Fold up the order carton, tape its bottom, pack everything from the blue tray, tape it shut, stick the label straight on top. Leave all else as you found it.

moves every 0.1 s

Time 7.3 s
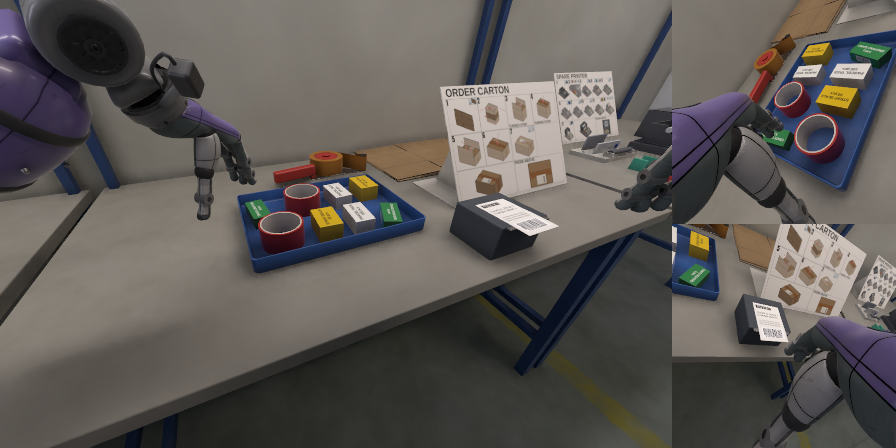C532 R581533304500600500524500597096t515488623i521606624m504606625r487607622e619522230 L459542342500600500476500403096t515512623i521394624m504394625r487393622e396532288 E514533

hold
R500498500 L500498500
R500493499e499499503 L500493500e503499502
R500487499e498495504 L500487499e504496502
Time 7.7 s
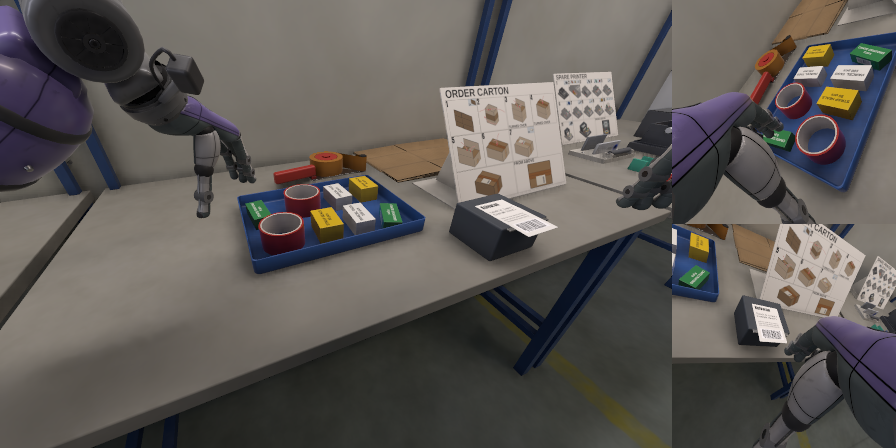C532 R581533304500600500524500597096t515488623i521606624m504606625r487607622e619523231 L459541342500600500476500403096t515512623i521394624m504394625r487393622e396534289 E514533

R500482500e498489503 L500482499e505492502
R500478500e497486504 L500478500e506489503
R500478500e497486504 L500478500e506487502
R500477500e497484503 L500477500501500500500e505485501
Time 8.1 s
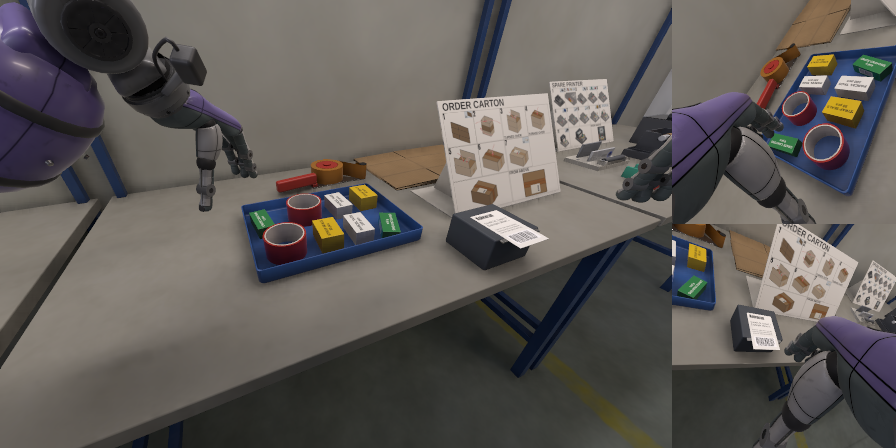C532 R582531306500600500524500597096t515488623i521606624m504606625r487607622e618526235 L460540344500600500476500403096t515512623i521394624m504394625r487393622e400537292 E514533

R499478500501500500500e498483501 L500478500e504484500
R500480500e498483500 L500480500e504484500
R500478500e498481500 L500478500e504482500
R500478500e498479501 L500477500e504481500
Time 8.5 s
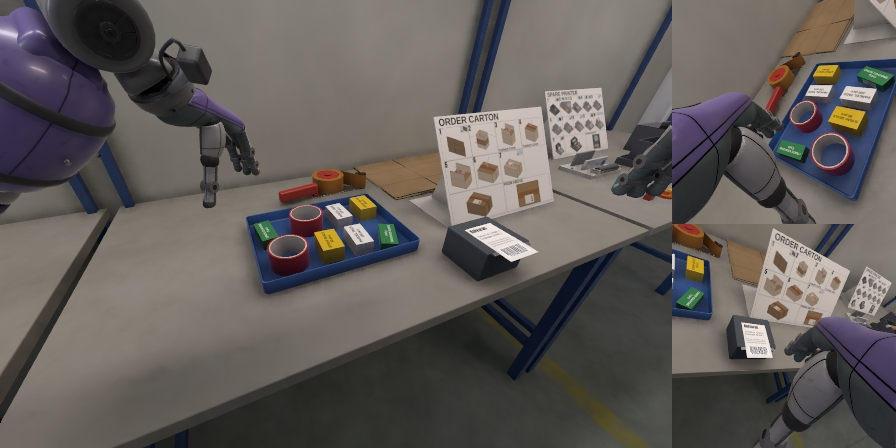C532 R582531308500600501524499597096t515488623i521606624m504606625r487607622e617527238 L460539346500600501476501403096t515512623i521394624m504394625r487393622e402539294 E514533

R500479500e498480500 L500479500e503481500
R500480500e498482501 L500481500e503483500
R500479500e498482501 L500479500e504483500
R500479500e498480500 L500478500e504482500
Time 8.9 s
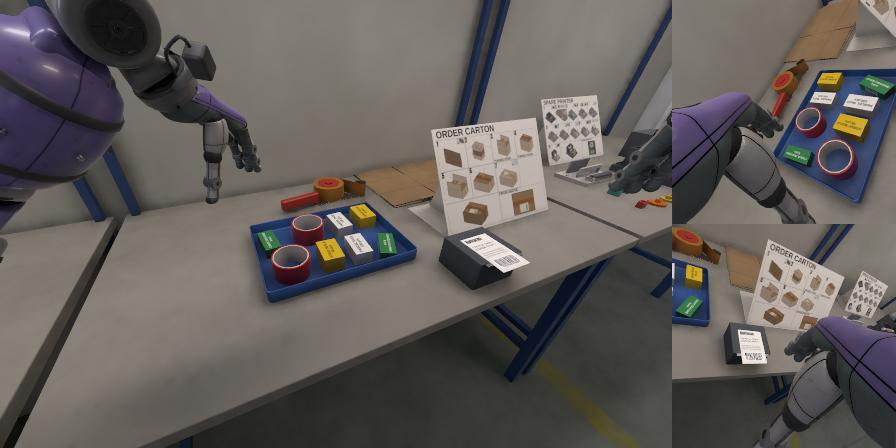C532 R582530310500600501524499597096t515488623i521606624m504606625r487607622e617528240 L461539348500600501476501403096t515512623i521394624m504394625r487393622e404540296 E514533

R500478500e498479500 L500478500e503481500
R500482500e498483500 L500483500e502484499
R500480500e498482500 L500480500e503483500
R500482500e498483500 L500482500e504484500
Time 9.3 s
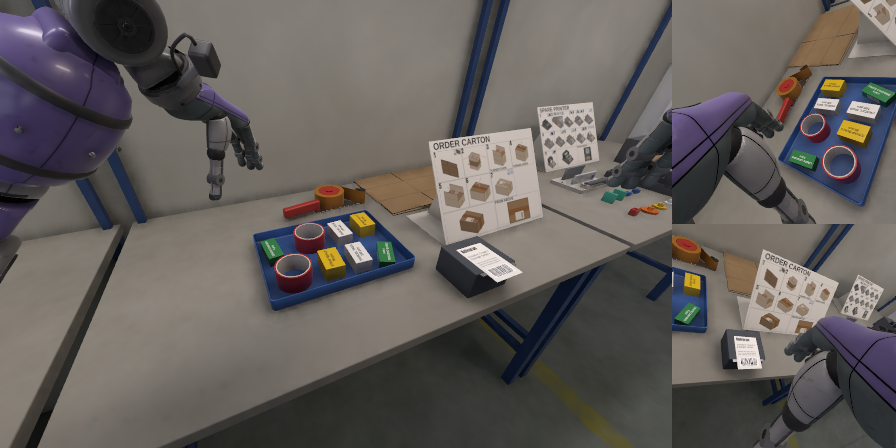C532 R583530311500600501524499597096t515488623i521606624m504606625r487607622e616527241 L461538349500600501476501403096t515512623i521394624m504394625r487393622e405540297 E514533

R500484500e498483499 L500483500e503485499
R500482500e498482499 L500482501e504484499
R500483501e498482498 L500484501e504484498
R500488501e499483496 L500488500499500500500e502486496
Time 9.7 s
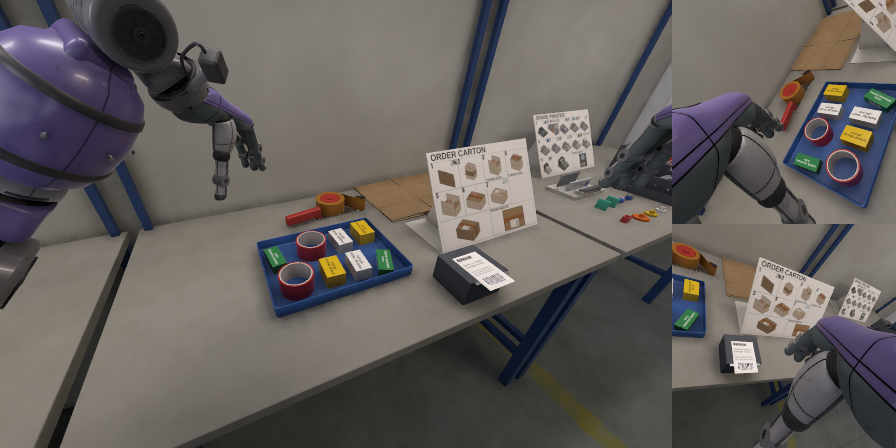C532 R584532314500600501524499597096t515488623i521606624m504606625r487607622e616529243 L462540352500600501476501403096t515512623i521394624m504394625r487393622e408543299 E514533

R500495501499500500500 Le501494497
R500500500 L501501501
R500502500
L500498500
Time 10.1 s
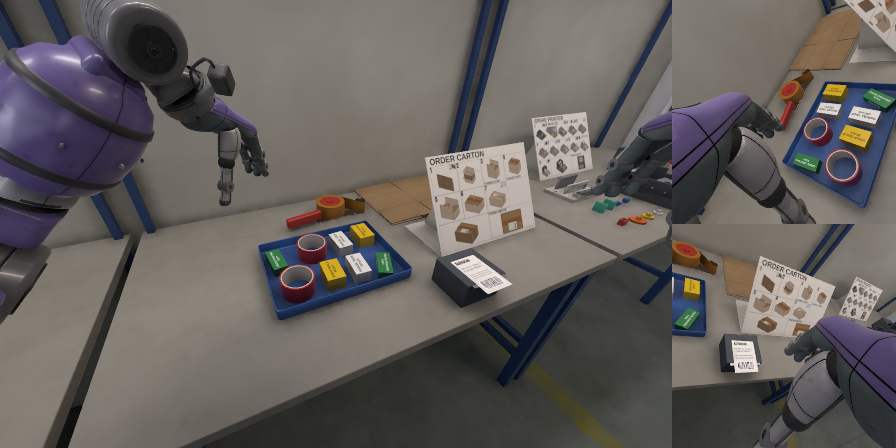C532 R584534315500600500524500597096t515488623i521606624m504606625r487607622e616529243 L462543353500600500476500403096t515512623i521394624m504394625r487393622e408544299 E514533

hold
hold
B501499500
B503497501
B506494502
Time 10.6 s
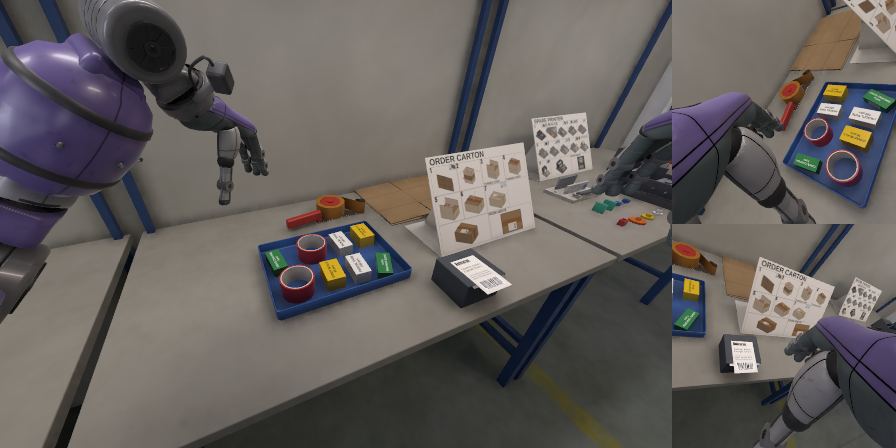C532 R584534315500600500524500597096t515488623i521606624m504606625r487607622e617529244 L462543353500600500476500403096t515512623i521394624m504394625r487393622e408544300 E514533

B510490503
B514487505
R502500501 B517484506
B520480507
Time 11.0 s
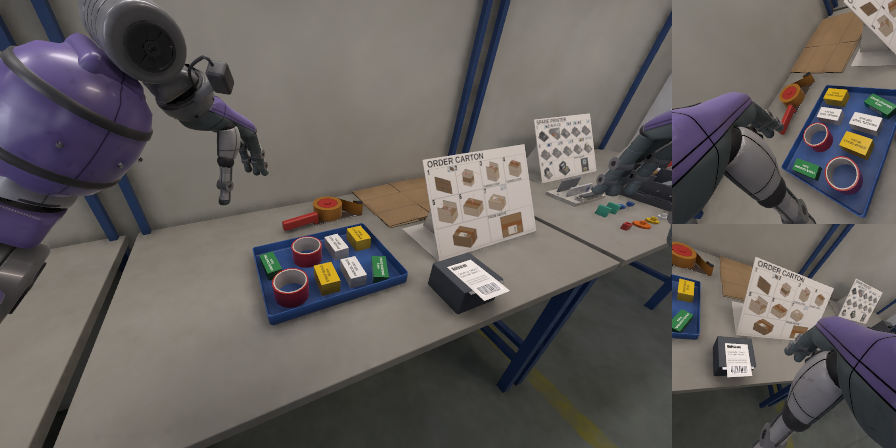C532 R584534315500600500524500597096t515488623i521606624m504606625r487607622e616529244 L462543353500600500476500403096t515512623i521394624m504394625r487393622e408544300 E514533

B523477508
B526474509
B529472509
B532469511
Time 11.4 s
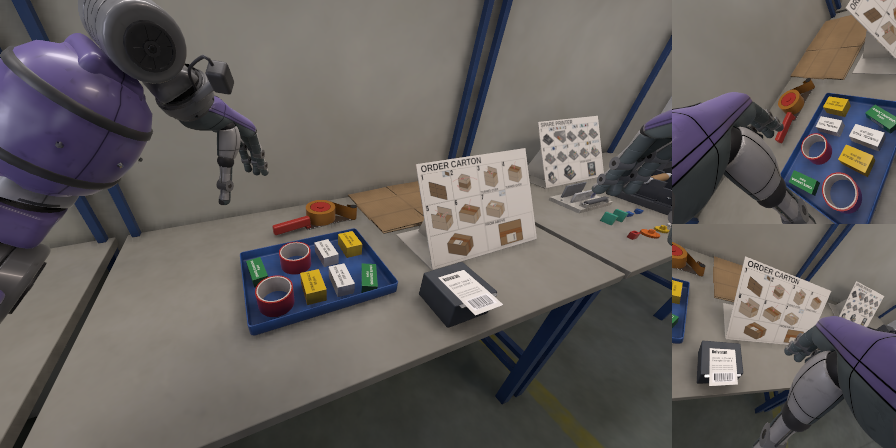C532 R584534315500600500524500597096t515488623i521606624m504606625r487607622e617529244 L462542353500600500476500403096t515512623i521394624m504394625r487393622e408544300 E514533

B534468512
B536466512
B537464512
B538464512
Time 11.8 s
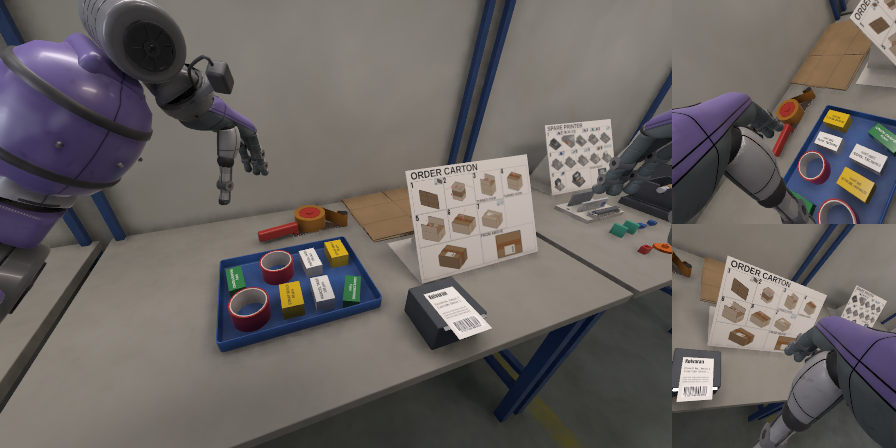C532 R584534315500600500524500597096t515488623i521606624m504606625r487607622e616529243 L462543353500600500476500403096t515512623i521394624m504394625r487393622e408544299 E514533

B540462513
B539462514
B540461514
B541461514
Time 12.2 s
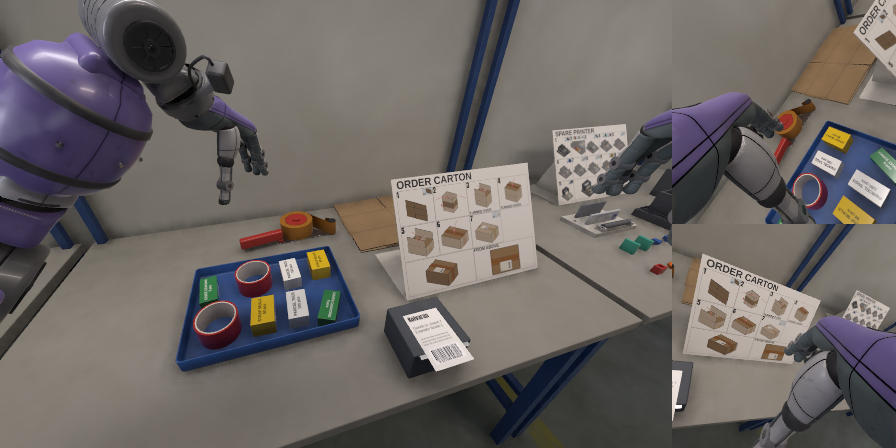C532 R584534315500600500524500597096t515488623i521606624m504606625r487607622e617529244 L462542353500600500476500403096t515512623i521394624m504394625r487393622e408544300 E514533

B540462513
B539463513
B538464513
B537464513
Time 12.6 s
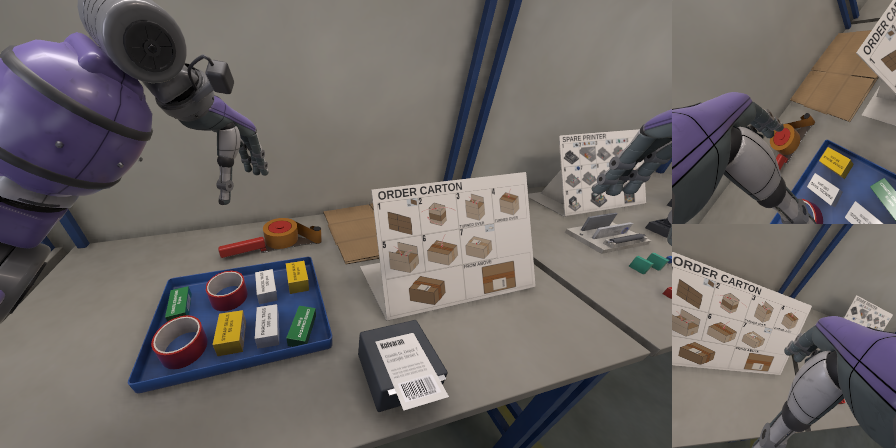C532 R584534315500600500524500597096t515488623i521606624m504606625r487607622e616529244 L462542353500600500476500403096t515512623i521394624m504394625r487393622e408544300 E514533

B535465512
B534467511
B531470510
B529472510
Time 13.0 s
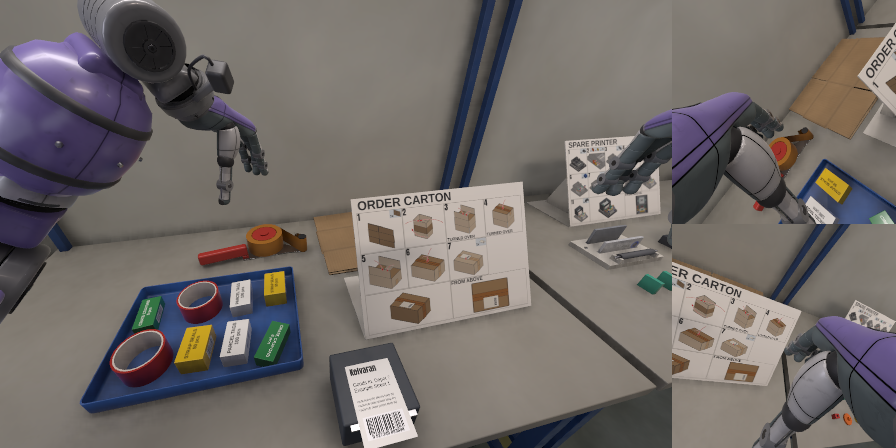C532 R584534315500600500524500597096t515488623i521606624m504606625r487607622e616529243 L462542353500600500476500403096t515512623i521394624m504394625r487393622e408544299 E514533

B526475509
B524478508
B520481506
B516484505
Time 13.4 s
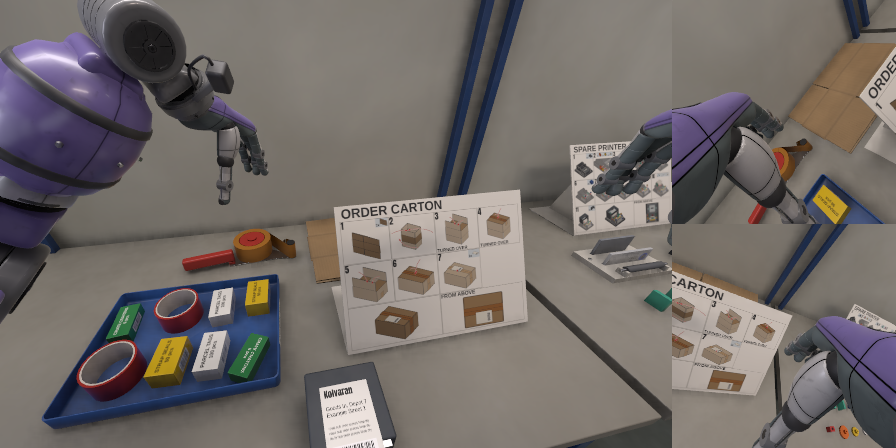C532 R584534315500600500524500597096t515488623i521606624m504606625r487607622e616529243 L462542353500600500476500403096t515512623i521394624m504394625r487393622e408544299 E514533

B513487505
B510490504
B507493502
hold
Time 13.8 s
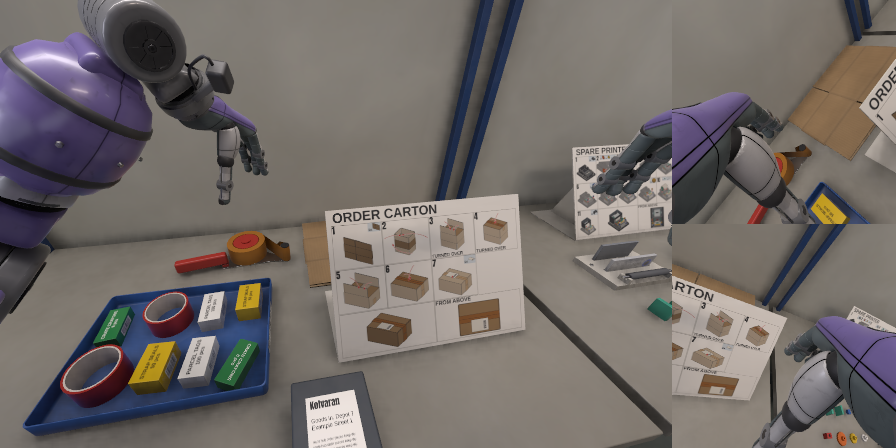C532 R584534315500600500524500597096t515488623i521606624m504606625r487607622e616529243 L462542353500600500476500403096t515512623i521394624m504394625r487393622e408544299 E514533

hold
hold
hold
hold
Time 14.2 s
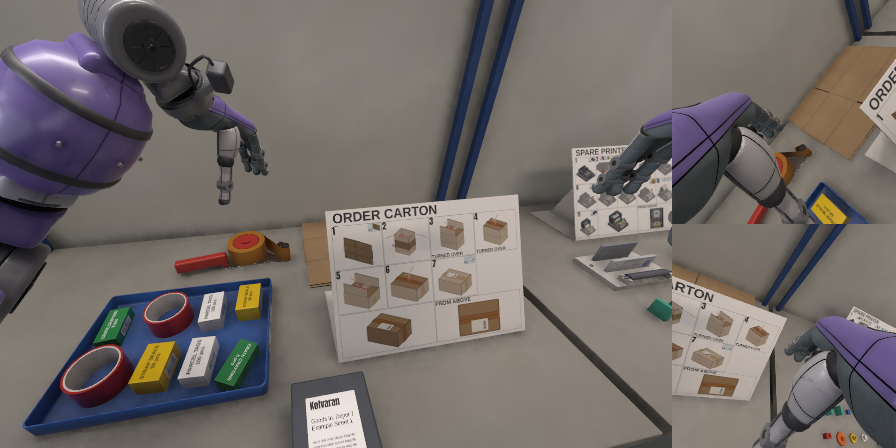C532 R584534315500600500524500597096t515488623i521606624m504606625r487607622e617529244 L462542353500600500476500403096t515512623i521394624m504394625r487393622e408544300 E514533

E499500
E486500
E460501
E432501
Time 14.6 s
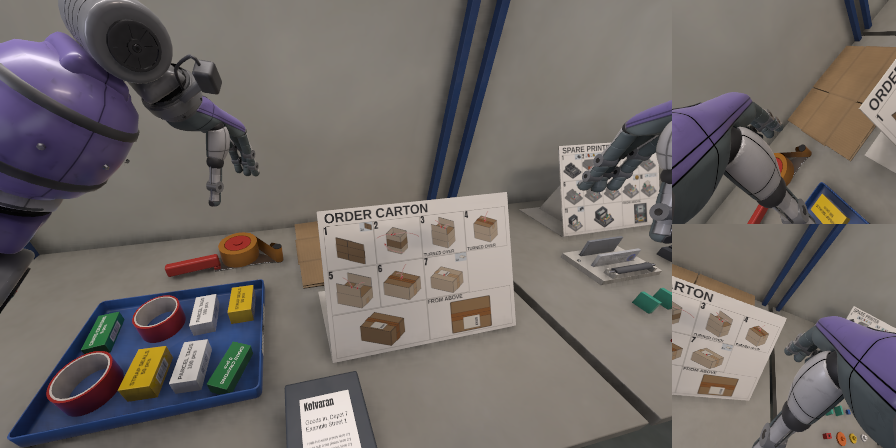C532 R579534320500600500519500598096t515488623i521606624m504606625r487607622e615529250 L455542351500600500481500402096t515512623i521394624m504394625r487393622e405544295 E510533

E418501
E426501
hold
hold
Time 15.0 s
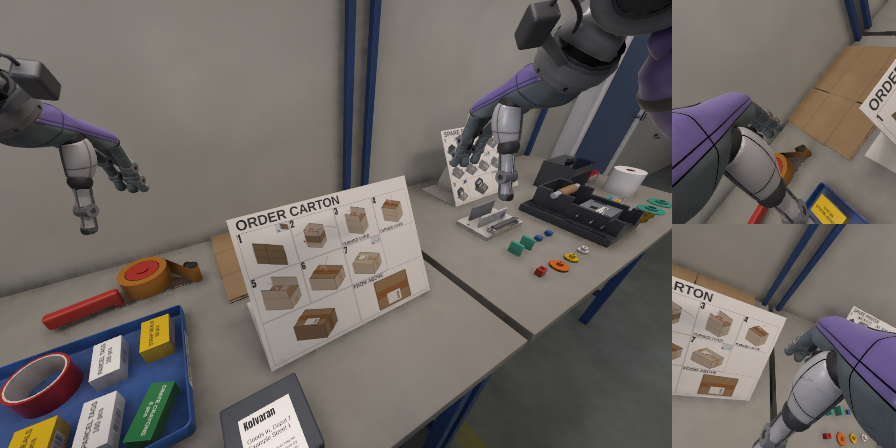C532 R548534339500600500488500599096t515488623i521606624m504606625r487607622e603529284 L420542332500600500512500401096t515512623i521394624m504394625r487393622e389544263 E493533

hold
hold
hold
hold
hold
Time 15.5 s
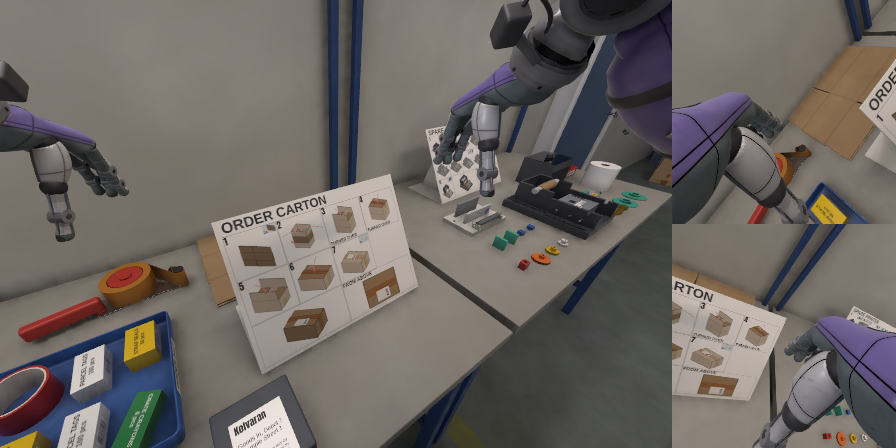C532 R545534341500600500486500599096t515488623i521606624m504606625r487607622e602529287 L418542330500600500515500401096t515512623i521394624m504394625r487393622e388544260 E491533

L520491513501497500500t500497501i500503501m500504500r500504500e508484514
L540483527502494501500t500491501i500509501m500509500r500510500e517466527
L549483534502492501500t500488501i500511501m500512500r500512500e526465534
L550488535503491501500t500488500i500512500m500512500r500512500e535477537
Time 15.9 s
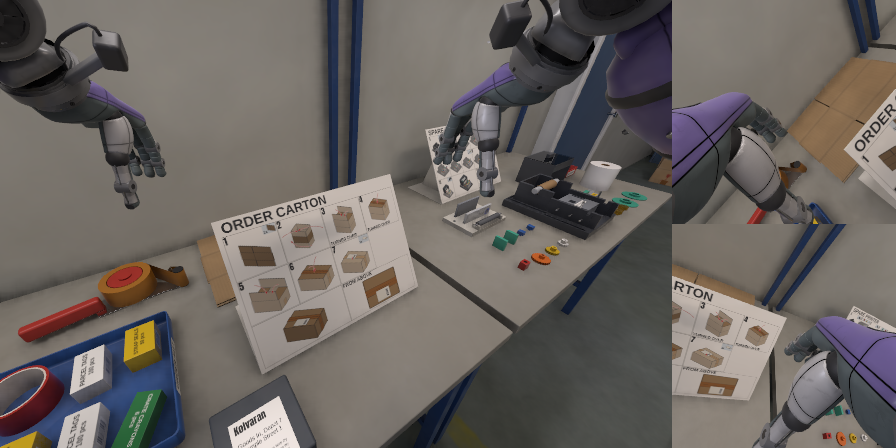C532 R545534341500600500486500599096t515488623i521606624m504606625r487607622e602529287 L434537341499600502524502403082t515501625i521405626m504405625r488405622e395533269 E491533

L550494534503491501500t500489500i500511500m500512500r500512500e541487537
L549499533503492501500t500489500i500511500m500511500r500511500e544490534
L551503534503492501500t500487500i500506500m500504500r500505500e546492530
L551505535504492501500t500499500i500501500m500501500
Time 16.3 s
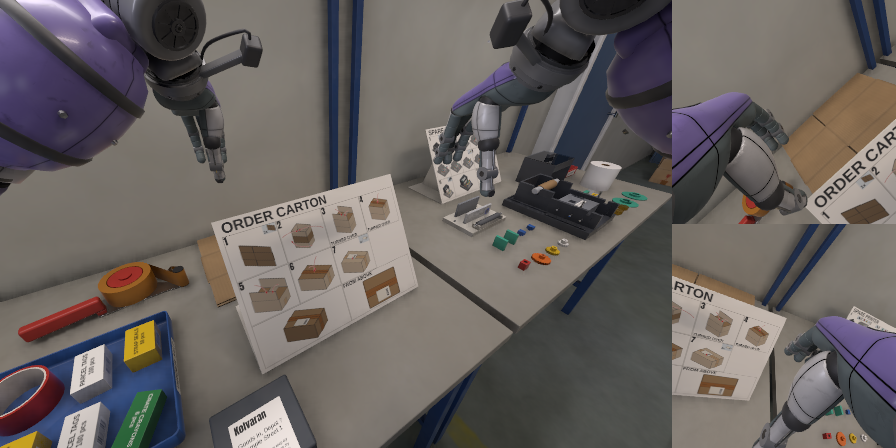C532 R545533341500600500486500599096t515488623i521606624m504606625r487607622e602529287 L455536355497600506536506407056t515487624i521417626m504415625r488416622e414528284 E491533

L550510534503492501500t500495500i500503500m500503500r500501500
L550514533503492501500t501481497i500513499m500508499e551492517
L548518532503492501500t500497500i500502500m500501500e551490512
L546523532503492501500t500507500i500496500m500499500e557495510
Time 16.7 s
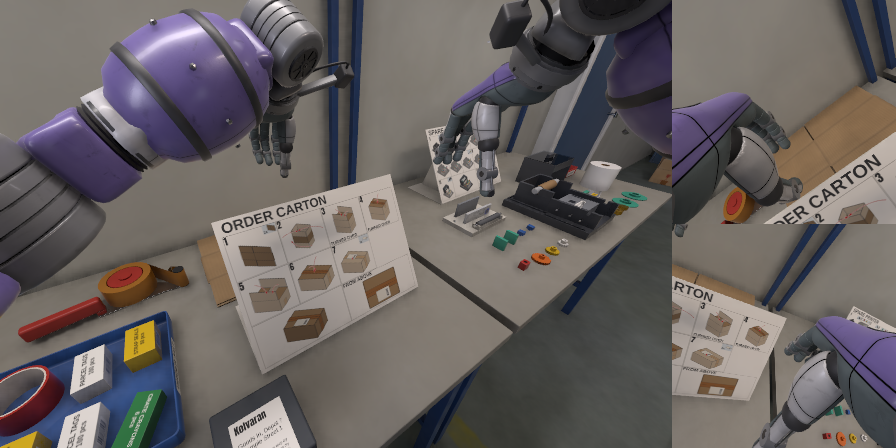C532 R545534341500600500486500599096t515488623i521606624m504606625r487607622e602529287 L476543370494599508547510412044t516479624i521422625m504419625r488417622e437523293 E491533

L544528530503493501500t499512501e558498505
L541530528503494500500e559495500
L525518518503496500500e541496498
L509506507
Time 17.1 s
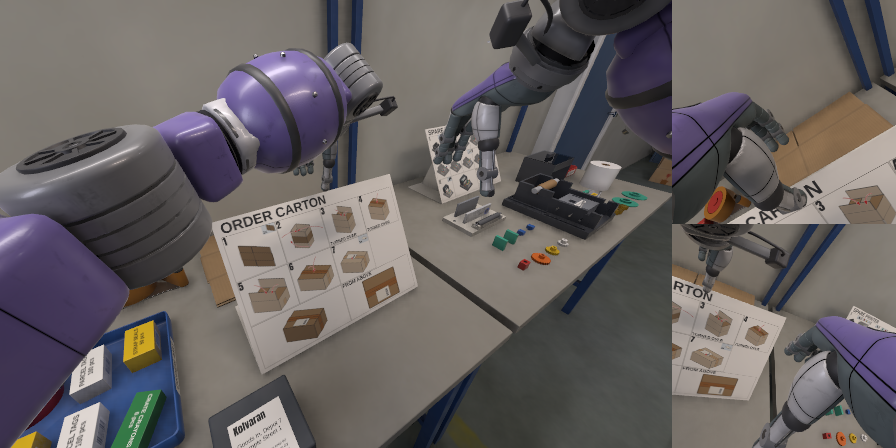C532 R545534341500600500486500599096t515488623i521606624m504606625r487607622e602529287 L490552379492599511553514417056t515488624i521418625m504418625r488417622e461522293 E491533

hold
L498502500
hold
hold
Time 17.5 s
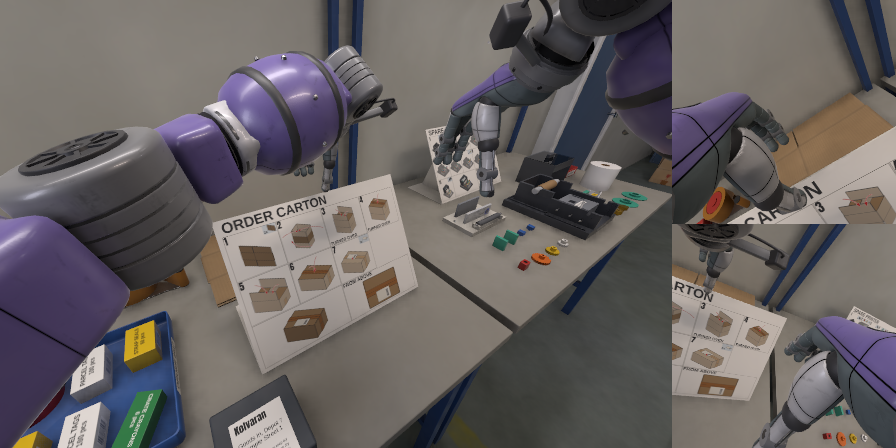C532 R545534341500600500485500599096t515488623i521606624m504606625r487607622e602529287 L490552379493599512553514416056t515488624i521418625m504418625r488417622e461522293 E491533

L501508498
L502517496e491504501
L502521496e491505501
L502521496e492508501
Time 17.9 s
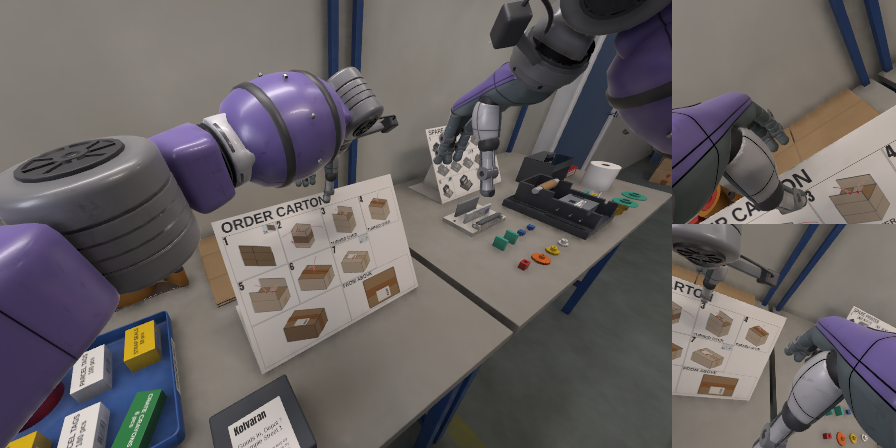C532 R545533341500600500486500599096t515488623i521606624m504606625r487607622e602529287 L490559378493599512553514416056t515488624i521418625m504418625r488417622e458524294 E491533

L503521496
L503520496
L501513497
hold
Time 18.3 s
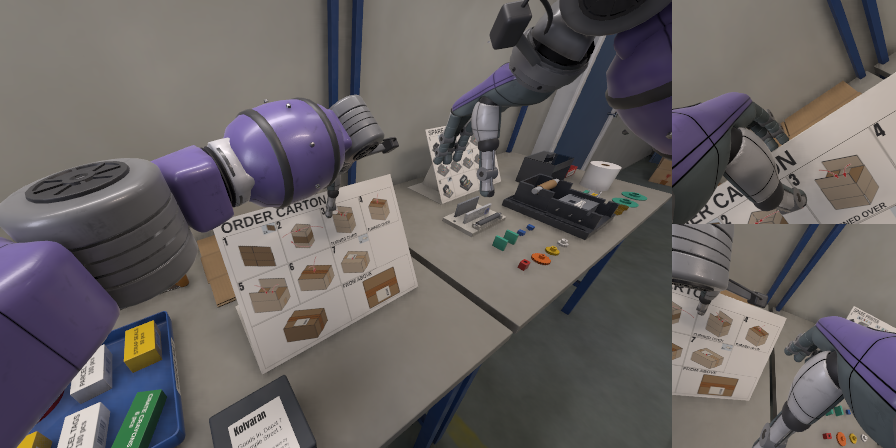C532 R545534341500600500485500599096t515488623i521606624m504606625r487607622e602529287 L491566376493599512553514416056t515488624i521418625m504418625r488417622e456528294 E491533

hold
hold
L501500500t500494500i500505500m500505500r500505500
hold
Lt500494500i500505500m500505500r500505500
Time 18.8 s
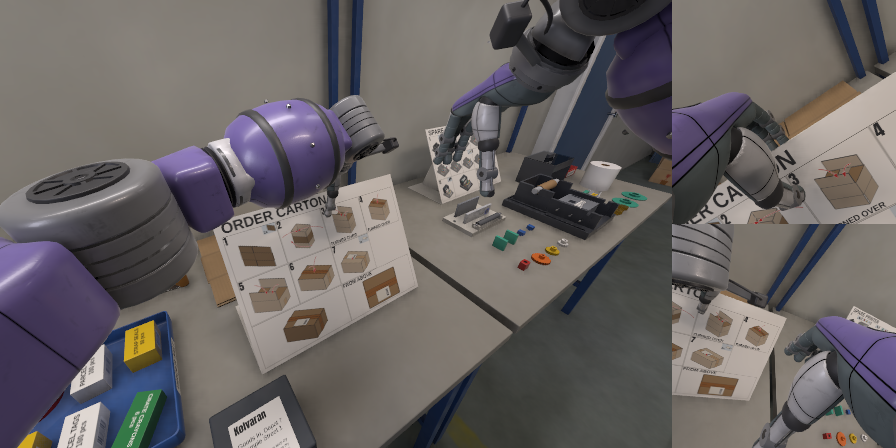C532 R545534341500600500486500599096t515488623i521606624m504606625r487607622e602529287 L491566376493599512553514416047t515484625i521422625m504422625r488421622e456528294 E491533

Lt500496500i500505500m500505500r500505500
Lt500496500i500505500m500505500r500505500
Lt500496500i500505500m500505500r500505500
Lt500496500i500505500m500505500r500505500
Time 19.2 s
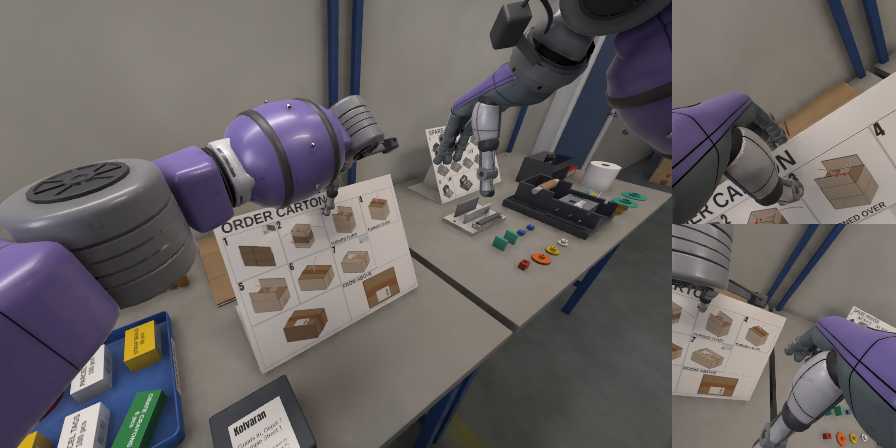C532 R545534341500600500486500599096t515488623i521606624m504606625r487607622e602529287 L491566376493599512553514416036t515479625i521428625m504429625r488427622e456528294 E491533

Lt500496500i500505500m500505500r500505500
Lt500496500i500505500m500505500r500505500
Lt500495500i500505500m500505500r500505500
Lt500495500i500505500m500505500r500505500
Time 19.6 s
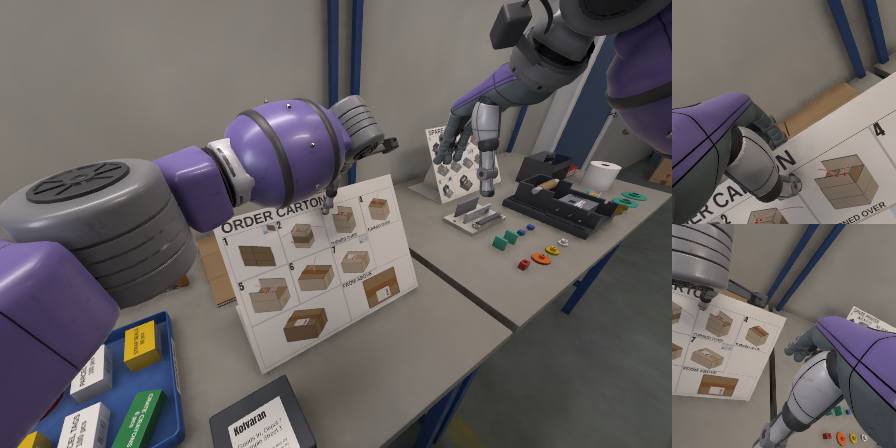C532 R545534341500600500486500599096t515488623i521606624m504606625r487607622e602529287 L491566376493599512553514416024t515474625i521434626m504435625r488434622e456528294 E491533

Lt500495500i500506500m500505500r500505500
Lt500495500i500506500m500505500r500505500
Lt500495500i500506500m500505500r500505500
Lt500499500i500506500m500505500r500505500
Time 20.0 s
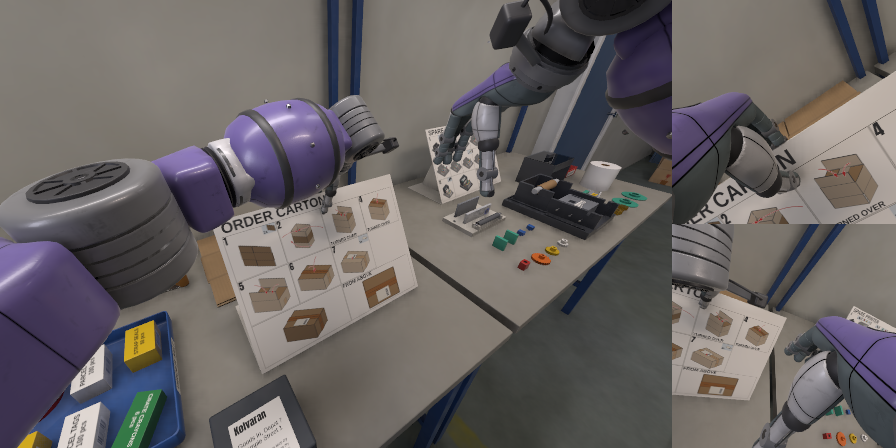C532 R545534341500600500486500599096t515488623i521606624m504606625r487607622e602529287 L491566376493599512553514416012t515469625i521442626m504441625r488440622e456528294 E491533

Li500506500m500505500r500505500
Li500503500m500505500r500505500
Li500501499m500505500r500505500
Lt500494498i500505498m500501499r500507500
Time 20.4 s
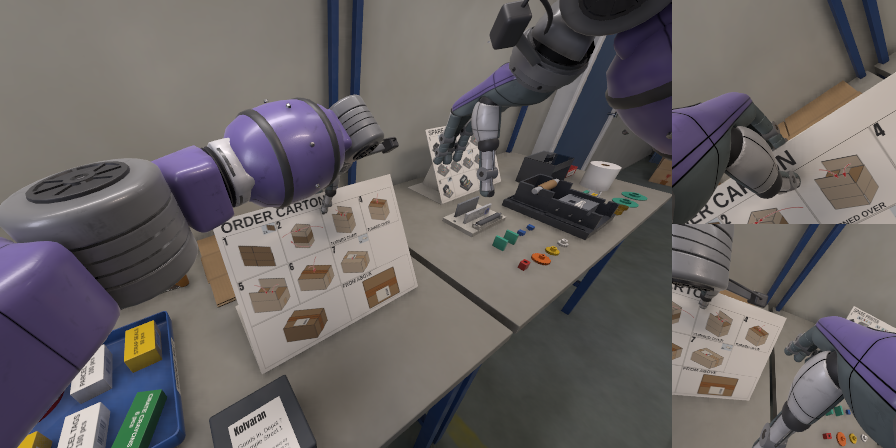C532 R545534341500600500486500599096t515488623i521606624m504606625r487607622e602529287 L491566376493599512553514416009t515470625i521444626m504447625r488446622e456528294 E491533

Lt501483495i499511496m500502498
Lt502474490i499516494m500504497r500504498
Lt503471488i499516493m500505497r501506497
L502499497
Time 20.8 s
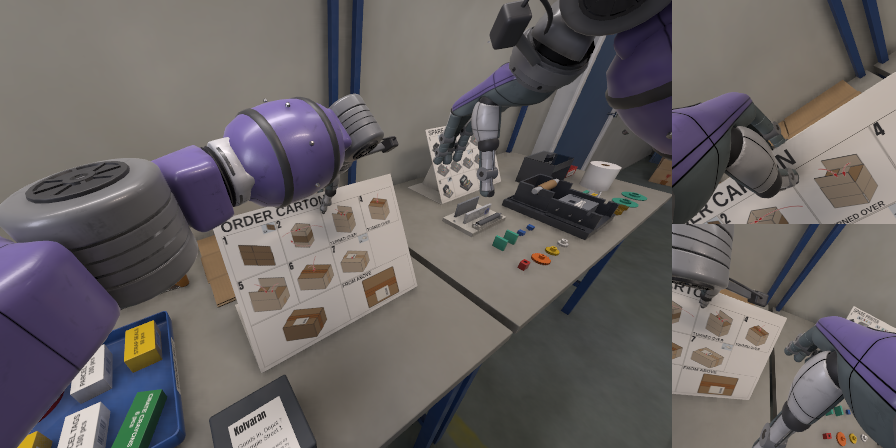C532 R545534341500600500486500599096t515488623i521606624m504606625r487607622e602529287 L491566376493599511553513416003t515466624i523448624m504449623r487449622e456528294 E491533

L506496491t503473489
L509494487i497513495
L510493485
L510493484
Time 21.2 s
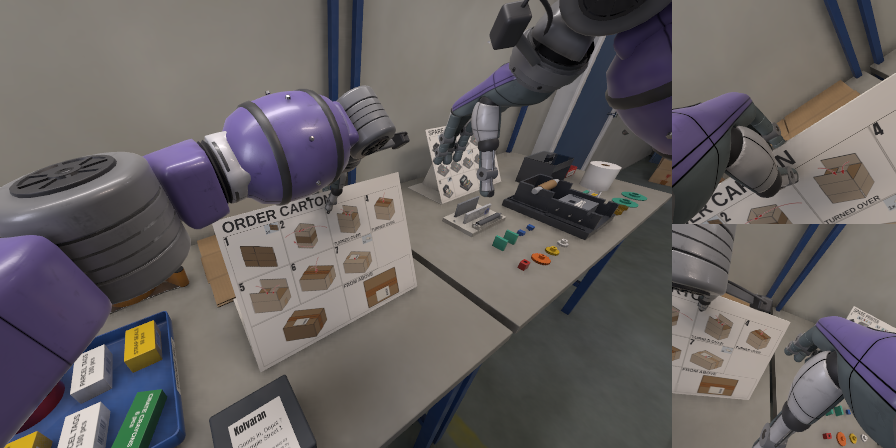C532 R545534341500600500485500599096t515488623i521606624m504606625r487607622e602529287 L495562371493599511553513416001t515465624i521450624m504449623r487449622e455527294 E491533

L511492483e497492499
L511492482e498488499
L511491482t503473489i499512495m501506498r501506497e499485498
L511489483
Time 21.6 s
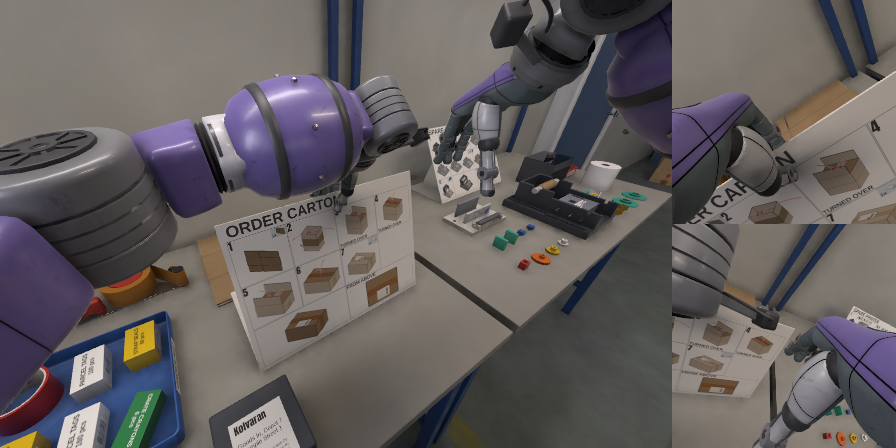C532 R545533341500600500486500599096t515488623i521606624m504606625r487607622e602529287 L500559363493599512553514416000t516464624i523450625m504450623r487450622e454522294 E491533

L509485487
L506480491e504482497
L503475494i496514494e503477496
L502472497
